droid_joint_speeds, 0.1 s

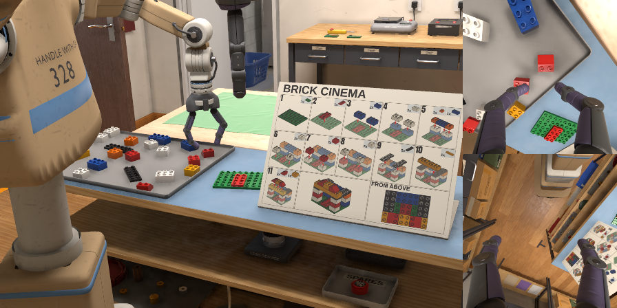R joints 137 14 -110 91 -84 44 71, 375 -163 410, 0 0 -100, 0 100 0, 126, tips 0 -74 146, 0 74 147. L joints 77 76 -105 87 -62 -2 -62, 294 548 58, 0 0 -100, 96 29 0, 43, tips 0 33 146, 0 -26 146. Torso joints 636. Base. Camera 356 -963 594, 1 93 -36, 100 -3 -5

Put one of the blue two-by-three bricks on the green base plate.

[0.00, 0.00, 0.00, 0.00, 0.00, 0.00, 0.00, 0.00, 0.000, 0.000, 0.000, 0.000, 0.000, 0.000, -0.03, 0.20, 0.04, -0.20, 0.00, 0.16, -0.03, 0.66, 0.000, 0.000, 0.000, 0.000, 0.000, 0.000, 0.000, 0.000, 0.000, 0.00]
